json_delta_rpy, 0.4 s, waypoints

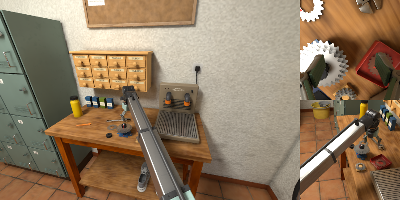R 801 525 104, 14 13 -98, 82 -57 4, 83. Base. Camera 45 190 606, 89 20 -41, 22 -98 0

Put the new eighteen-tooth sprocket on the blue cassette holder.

{"arm": {"position": {"x": -39.6, "y": 101.1, "z": -30.7}, "rotation": {"roll": 8.4, "pitch": -4.6, "yaw": -9.3}}, "base": {"forward": -0.2, "left": 0.0, "turn_left": 0.0}}
